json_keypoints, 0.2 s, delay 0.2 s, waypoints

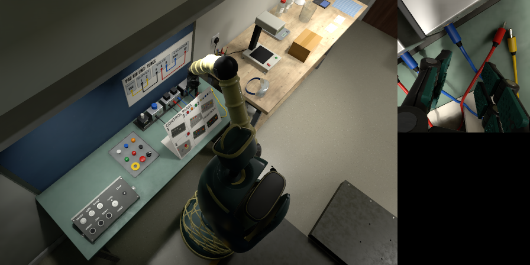R 647 -435 106, 0 1 -100, -77 -64 -1, 43. Base. Camera -24 521 1603, 25 -42 -87, -78 -62 8
{"arm": {"points": [646.3, -436.7, 225.9, 670.7, -415.2, 106.2, 622.4, -455.0, 105.6]}, "base": [0.0, 0.0, 0.000]}

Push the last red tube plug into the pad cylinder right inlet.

{"arm": {"points": [638.3, -483.3, 209.1, 669.6, -475.3, 89.4, 608.8, -490.4, 88.9]}}
